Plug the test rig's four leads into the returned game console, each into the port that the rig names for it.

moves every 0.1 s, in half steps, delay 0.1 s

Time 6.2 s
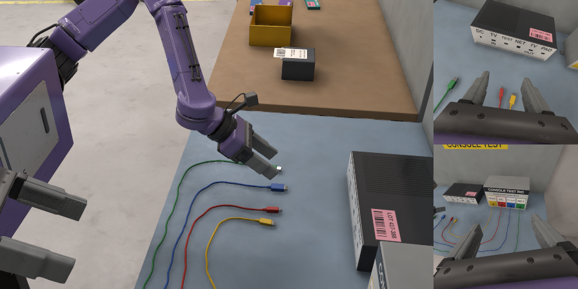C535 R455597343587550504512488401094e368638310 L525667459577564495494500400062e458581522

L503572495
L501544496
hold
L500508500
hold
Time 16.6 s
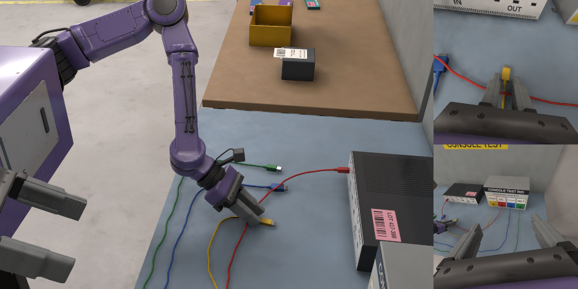C535 R455597343587550504512488401094e368638310 L518693450572564475467500405025e466596519

L525502492500502500500
hold
hold
hold
hold
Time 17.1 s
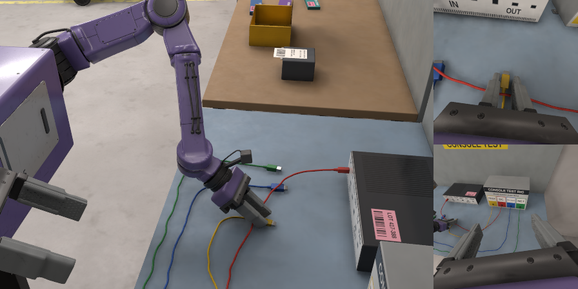C535 R455597343587550504512488401094e368638310 L521693449572564474466500406025e466597518

L500500498500498500475
hold
L500500500
hold
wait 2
L504480501
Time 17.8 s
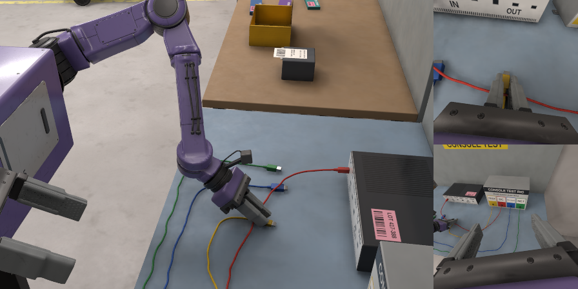C535 R455597343587550504512488401094e368638310 L521693449572564475467500406015e466597518

L511460505
L537444515500496500500
L564444526500490500500
L592458537500484500500
L608474545500482500500
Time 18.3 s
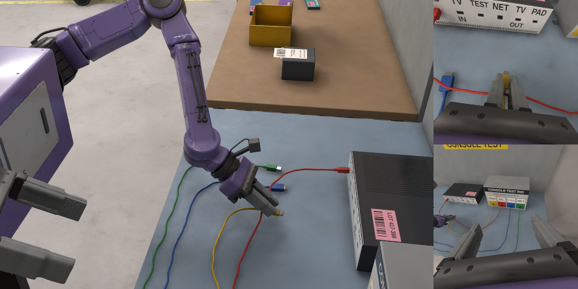C535 R455597343587550504512488401094e368638310 L529685452573564478471500404015e464592520

L618486548500480500500e509506482
L618490548500480500500e513512474
L608492539500484498500e514514468
L594496527500486498500
L575498514
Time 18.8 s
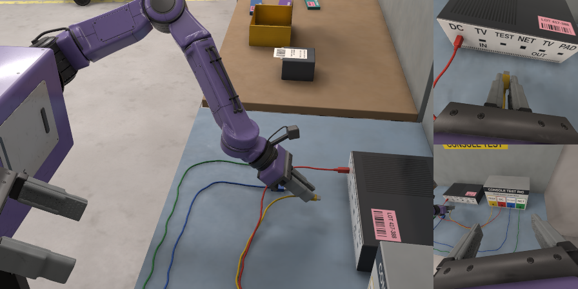C535 R455597343587550504512488401094e368638310 L550683460575565487483500402015e466594515

L561500505
L539500499
hold
hold
hold
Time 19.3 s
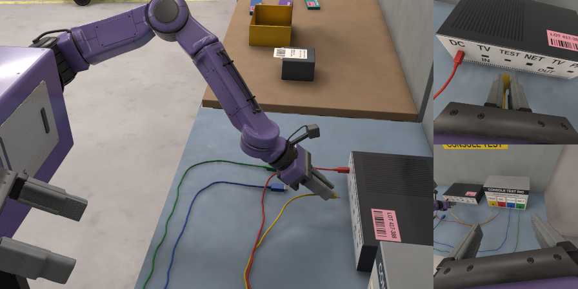C535 R455597343587550504512488401094e368638310 L558683460576564489485501401015e468597511

hold
hold
L519500498
L535500498
L544502496
L542502496
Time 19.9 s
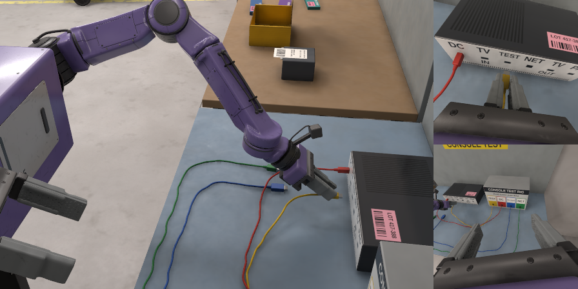C535 R455597343587550504512488401094e368638310 L561683460576564489485501401015e469598509

L534500496498500500500
L530498497
L528498497
L532498497
L530498497500500498500
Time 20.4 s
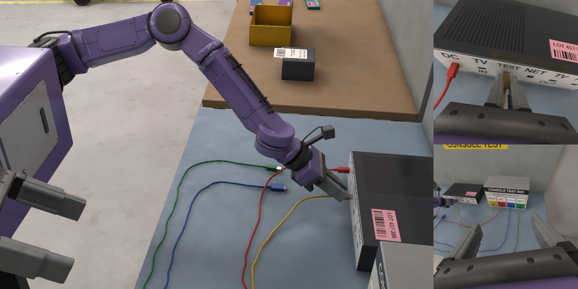C535 R454597343587549504512488401094e368638310 L566684459575565488485500401015e470601506

hold
hold
hold
hold
hold
L508500502
